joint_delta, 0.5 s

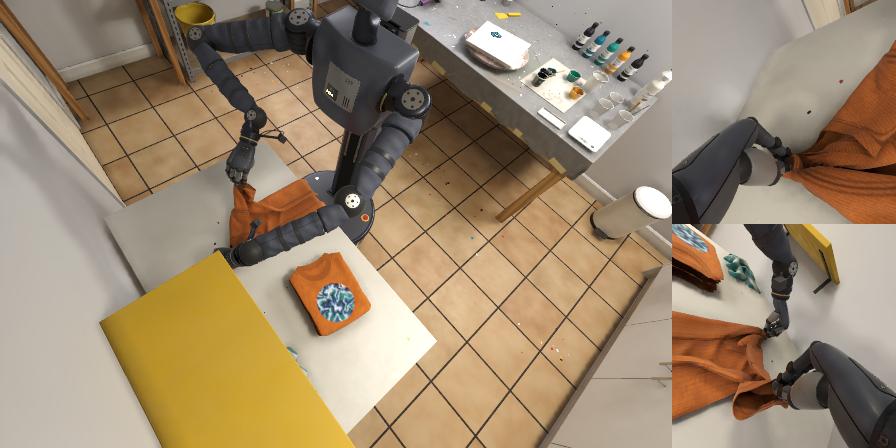R joints 75 48 -105 128 8 -59 75, 486 -91 124, 34 2 -94, 81 50 30, 0, tips 15 42 125, 22 48 125, 6 52 127, -13 47 122, -28 49 110. L joints 65 11 -72 36 91 -48 -45, 698 66 26, 0 0 -100, -55 84 0, 0, tips 14 -46 123, 23 -52 126, 9 -54 128, -12 -47 122, -28 -49 109. Torso joints 705. Base. Camera 803 461 1040, -42 -21 -89, -65 74 13

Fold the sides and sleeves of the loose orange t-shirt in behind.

R641512430418695665302500t506540477i496479489m499485491r500500500l500500500 Lt507465478i495526487m496516491r500499500l500500500 B500500500
